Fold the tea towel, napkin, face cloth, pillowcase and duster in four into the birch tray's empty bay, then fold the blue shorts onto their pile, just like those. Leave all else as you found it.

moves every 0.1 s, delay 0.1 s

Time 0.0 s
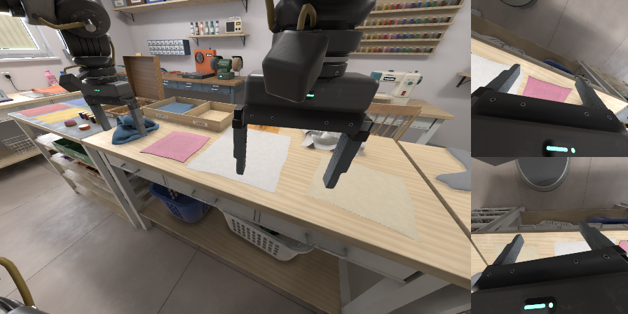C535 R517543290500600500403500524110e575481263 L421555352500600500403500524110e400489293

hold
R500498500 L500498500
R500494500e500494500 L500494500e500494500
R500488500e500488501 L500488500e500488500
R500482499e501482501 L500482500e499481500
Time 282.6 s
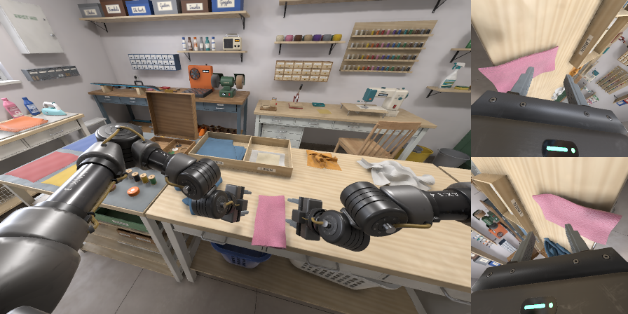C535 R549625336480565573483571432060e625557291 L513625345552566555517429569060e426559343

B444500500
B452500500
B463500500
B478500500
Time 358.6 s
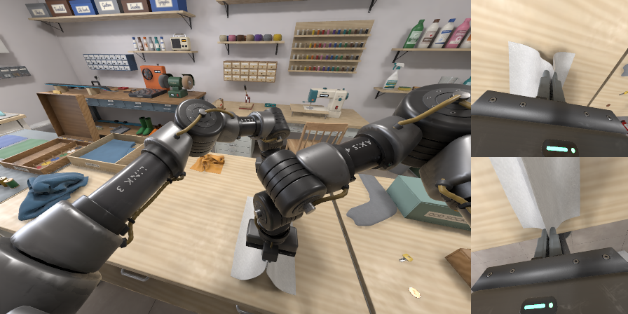C535 R523620296503600499597497476003e578527301 L541620364518598496595481476003e478540329

R523482495e517471483 L524482494498500493500
R524482494500500499500e518475483 L524482494499500493500
R523482494499500499500 L523482494498500493500
R522482494499500498500 L523482495498500493500
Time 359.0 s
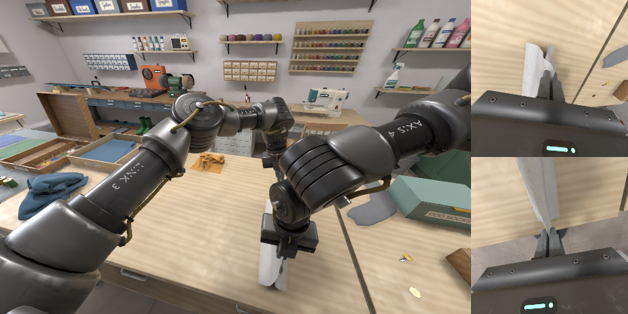C535 R531613294504600500597496476003e584518296 L548614362526596494593473476003e480539328

R523482495 L523482495498500493500
R522483495 L521483495499500493500
R514489496500500499500 L514488496499500495500
R506495498
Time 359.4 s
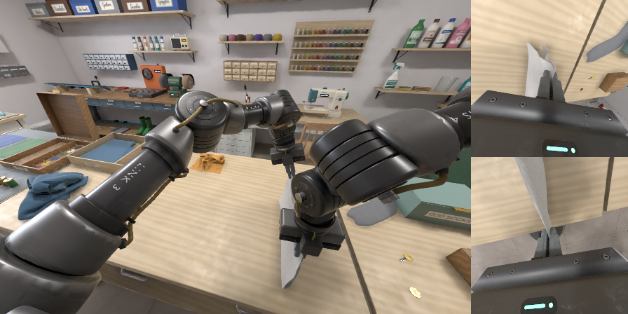C535 R540606291506600499597494476003e593513290 L557606360535593491590464477003e483537326

hold
hold
hold
L501500500
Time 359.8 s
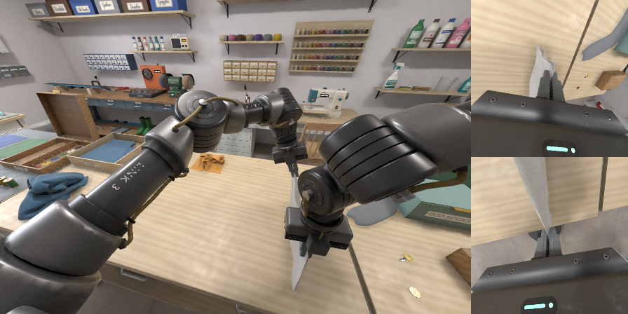C535 R542605291506600499597493476003e594512289 L559605360537593491590462477003e483537325

hold
hold
R500500500
hold
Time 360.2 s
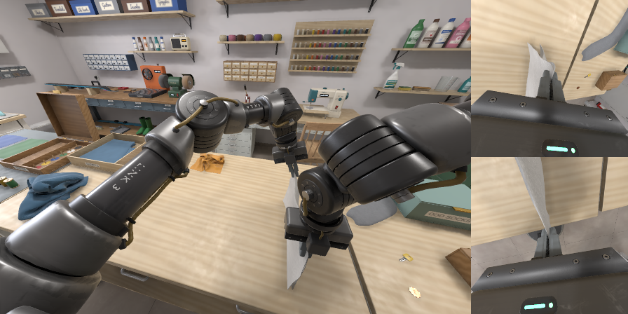C535 R542605291506600499597494476003e594512289 L559605360537593491590462477003e483537325

hold
hold
B498500500
R500500500 B489500500
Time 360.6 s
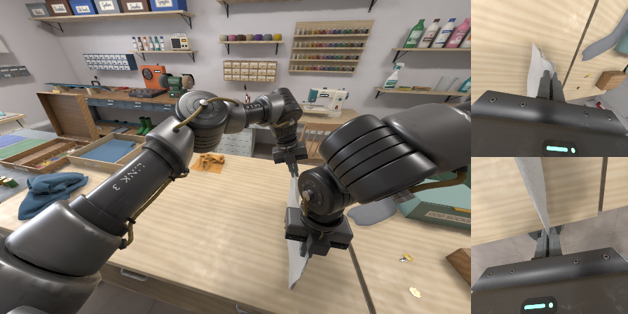C535 R542605291506600499597494476003e594512289 L559605360537593491590462477003e483537325

B474500500
B460500501
B455500501
B461500501
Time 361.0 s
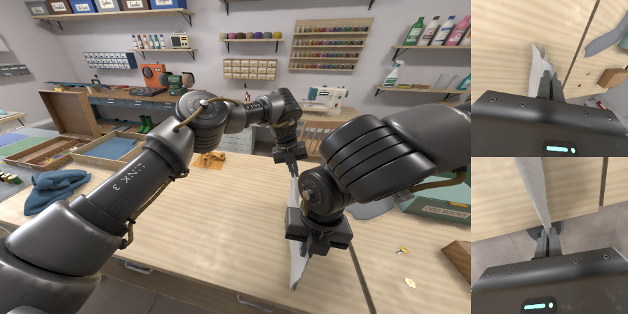C535 R542606290506600498597494475003e593512284 L558606359536593490590462477003e482537321

B475500501
hold
R502504510498500500500
hold
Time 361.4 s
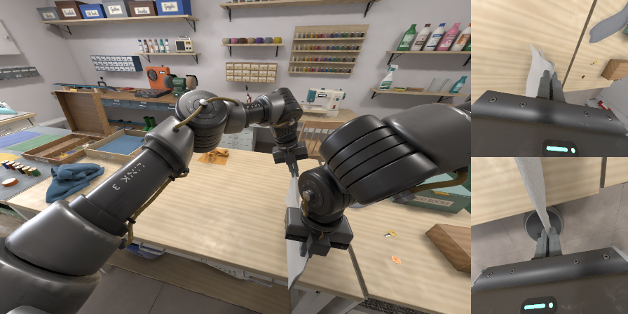C535 R542605292507600499597494476003e595512290 L559605360537593491590462477003e483538327

hold
hold
hold
hold
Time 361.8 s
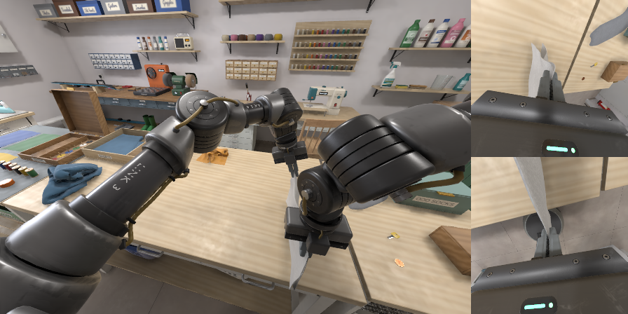C535 R542605291507600498597493476003e594512289 L559605360537593491590462477003e483537326

hold
hold
hold
hold
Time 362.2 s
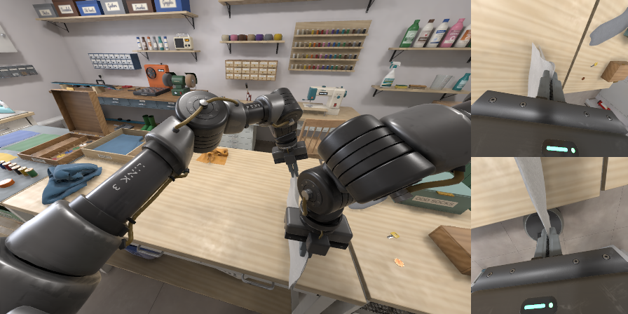C535 R542605291506600498597493476003e594512288 L559606360537593490590462477003e483537325

hold
hold
hold
hold
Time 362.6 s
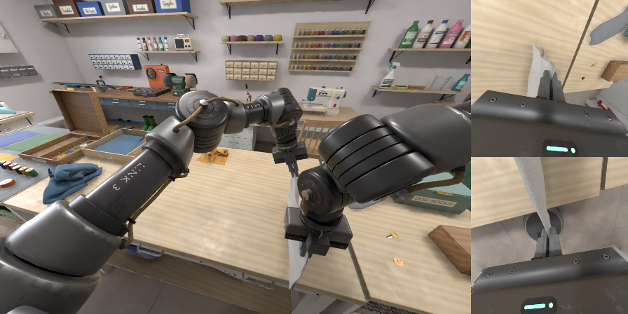C535 R542605291507600499597493476003e594512289 L559605360537593491590462477003e483537326

hold
hold
hold
hold
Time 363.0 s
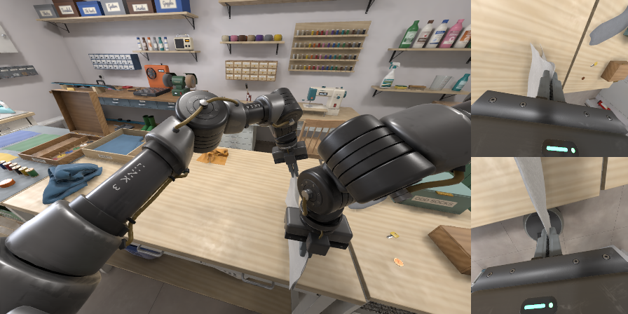C535 R542605291507600498597493476003e594512289 L559605360537593491590462477003e483537326

R494504502 L494504502
R488508503 L488508502
R483511504 L484510503
R482511504 L483511504500500500500
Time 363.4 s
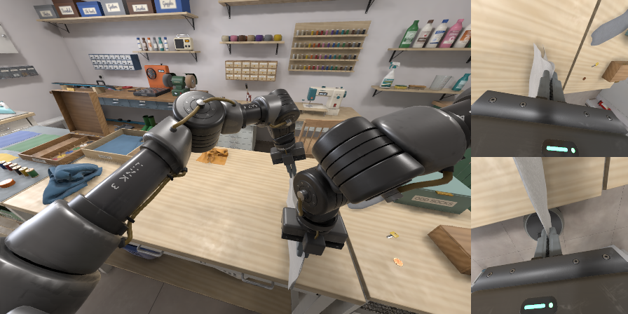C535 R539607292506600498597493476003e591513291 L556607360537593491590462477003e480538327

R482512504 L483512504
R483513504500500499500 L484513504
R483514504 L483512504500500499500
R482513504 L481513505
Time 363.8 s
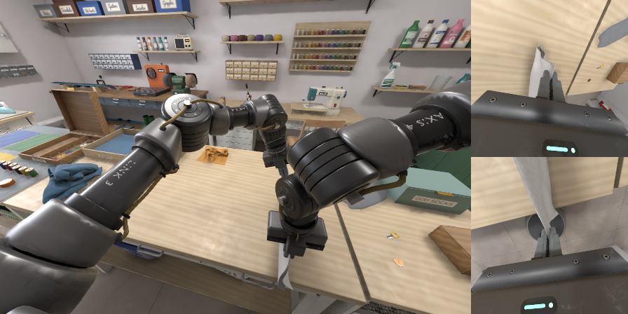C535 R533612294507600498597493476003e584517295 L550611362536593491590462477003e473540331

R481513504500500499500 L480513504
R481513504 L482513504500500499500
R482515504 L483515503
R484516504 L483517504499500499500
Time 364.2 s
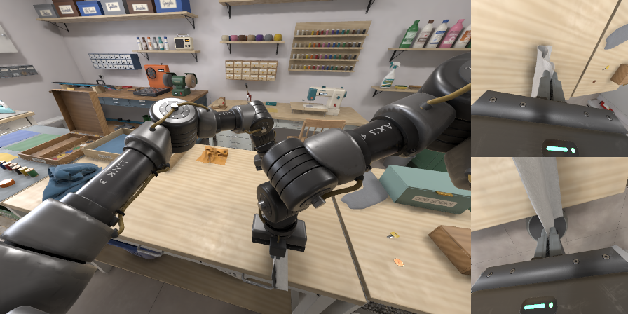C535 R525618295509600498597491475003e573522300 L542617364538592491589461477003e463544335

R484517504 L484518504499500499500
R484518504 L484518504
R483518503 L484518504500500499500
R484518503e482513505 L484517503
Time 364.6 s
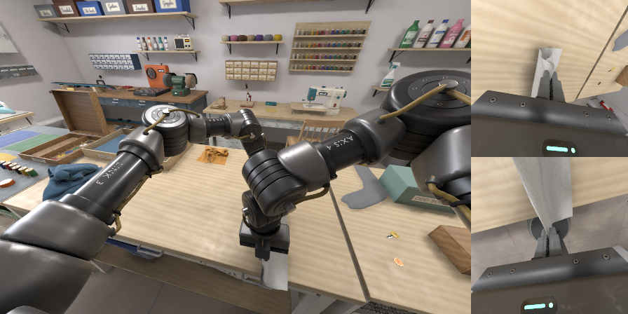C535 R519624297509600498597491475003e567527302 L536624365538592490589460477003e458548337

R485518503e481512504 L484518503500500498500
R486519504 L485518503
R486519503 L486519504499500498500
R486519503 L486520504
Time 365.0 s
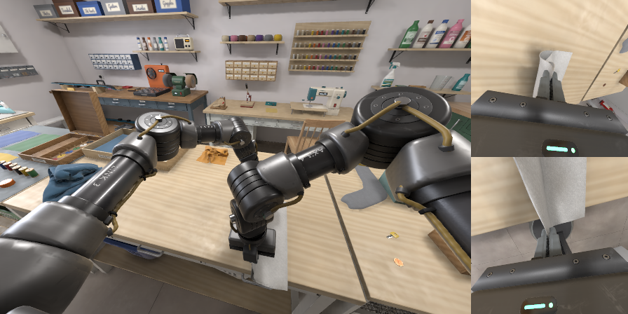C535 R513631299509600498597491476003e560533304 L530631367540591490588459477003e451553339

R486519503 L486520503500500498500
R486519503 L486519503500500498500
R487517503 L487517503
R488515503 L489515503499499498500
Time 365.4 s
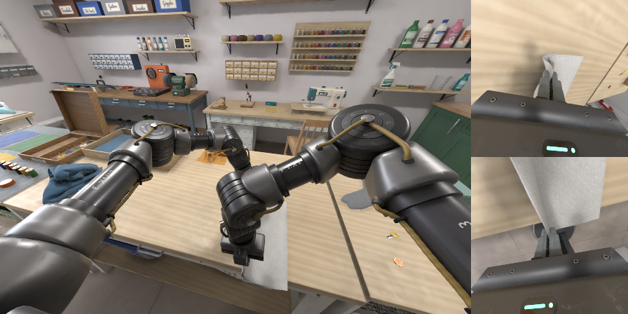C535 R507639300509600498597491476003e554539306 L524639368542590489587457477003e446558340

R490515502 L490515502
R490515502 L491514502500500498500
R490514502 L490514502500500498500
R491513502 L490513502
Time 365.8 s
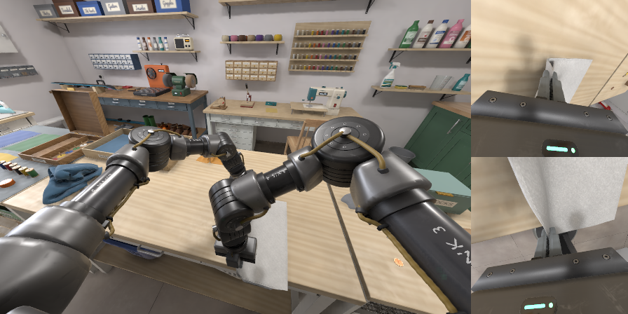C535 R502646301508600498597491476003e548546306 L520646370545589489586454478003e441564341

R494509501 L494510501
hold
hold
hold
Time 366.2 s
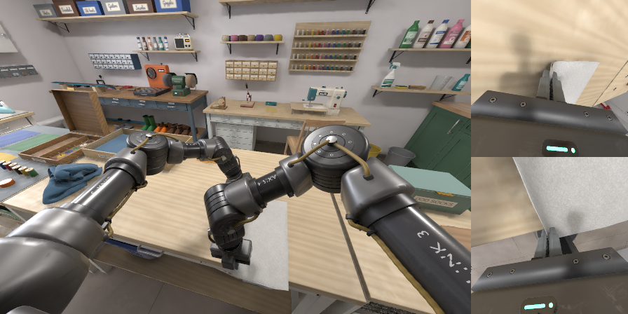C535 R500649302509600498597491476003e546548306 L518649370545588489586453479003e440565340

hold
hold
hold
R498499501500500501510 L498499500500500500510
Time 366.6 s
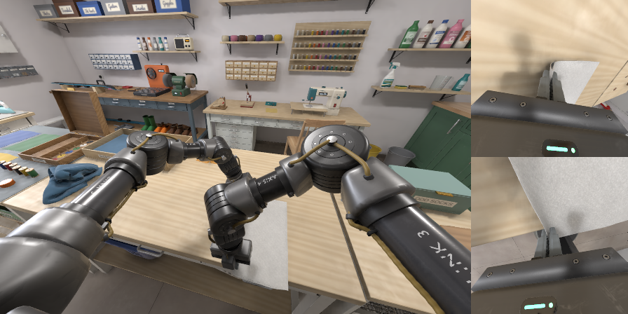C535 R500649302509600498597491476003e546548306 L518649370545589489586454479003e440565340

R497499501500500502515 L496498501500500500515
R495498501501500503500 L495498501
R495498501501500503521 L495498501500500499512
R495498501 L495498501
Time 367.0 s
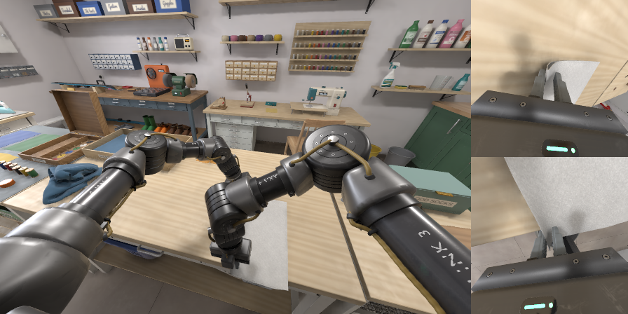C535 R499649302507600499597493475018e547548307 L516648370545589489586454479018e439565341

R495498501500500503500 L495497501500500500500
R494493500501500504500 L495493501500500502500
R495488501501500505500 L495489501501500504500
R495486501502500506500 L495486501501500505500
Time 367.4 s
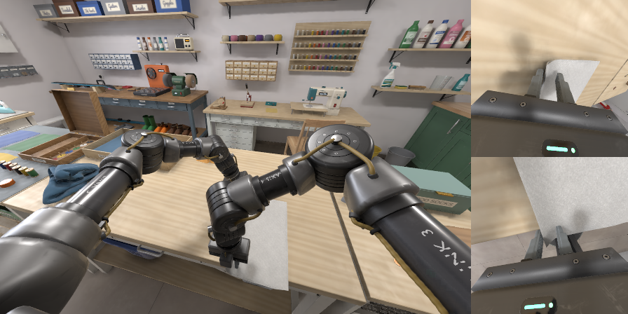C535 R497647302502600499597498475027e548547307 L515647371545589489586454479026e437564340

R495485501502500506503 L494485501501500505503
R497483500501500505500 L497483501501500505500
R499480501500500504500e511485498 L499480500501501505504
R501478500500500503500 L501478499501501505500
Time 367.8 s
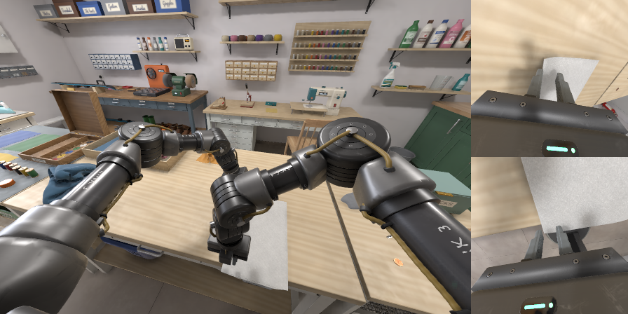C535 R495641303495600502597505475030e553544307 L512641371539592491589460478027e438558340

R503479500501501502503 L501478499501499505503
R511482501500506503500 L498483497498494503500
R519487504499513505503 L495488495495489501503
R525490507499517506500 L493492494492486499500
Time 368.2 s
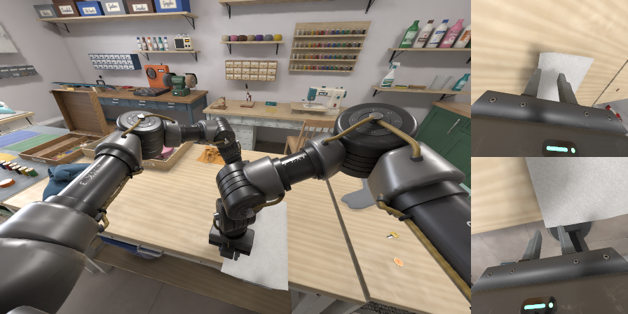C535 R497633303491600503596509473033e558538306 L512633371534594492592465480033e441551340

R526491508499517506503 L494492494492485498500
R526491507499517505500 L494493494492485498500e484499499
R525490506498517505503 L493492493493485499505e484499499
R525490505498517505500 L493491493493485499500
